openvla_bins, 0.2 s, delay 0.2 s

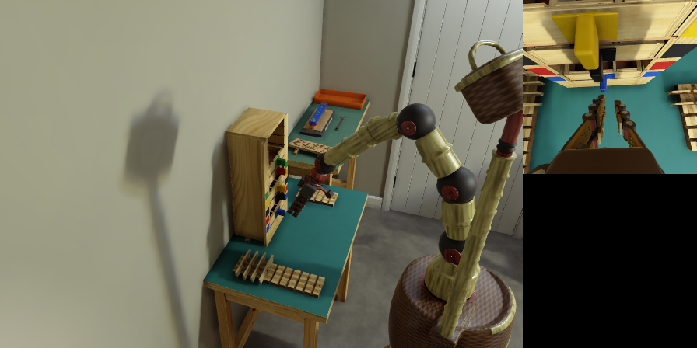R 140 147 1826, -37 67 64, 37 -52 77, 19. Base. Camera 1268, -3 -82 -56

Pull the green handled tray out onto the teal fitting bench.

127 100 107 129 127 130 65 128 128 128
